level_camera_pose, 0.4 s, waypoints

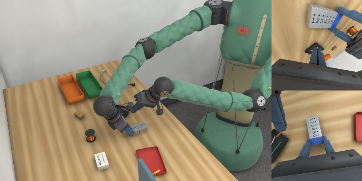R -52 821 864, 45 87 22, 44 0 -90, 40. L -30 781 961, -64 75 18, -73 -53 -43, 2. Camera 839, -2 57 82, 100 3 0
R487705466545587522544500410040 L492695490436575518427447457002

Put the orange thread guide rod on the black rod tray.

R487705466545587522544500410000 L488697494434571525435463434000
